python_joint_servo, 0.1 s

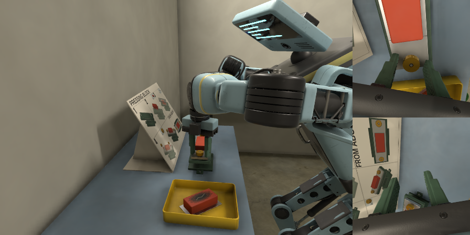R joints 123 39 -75 128 -107 91 151, 476 -106 960, 45 16 -88, -79 -39 -48, 42. L joints -40 131 73 113 -81 82 -46, 479 229 887, 1 0 -100, -95 31 0, 42. Torso joints 334. Base. Camera 387 916 1229, 23 -93 -30, -97 -23 -3
right.servo_j([2.142, 0.685, -1.317, 2.235, -1.865, 1.584, 2.640])
right.gripper.move(0.042)
left.servo_j([-0.703, 2.287, 1.276, 1.973, -1.412, 1.437, -0.806])
left.gripper.move(0.042)
torso.move(0.334)
base.move(0.000, 0.000, 0.000)

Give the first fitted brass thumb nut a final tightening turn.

left.servo_j([-0.683, 2.287, 1.282, 1.970, -1.392, 1.451, -0.810])
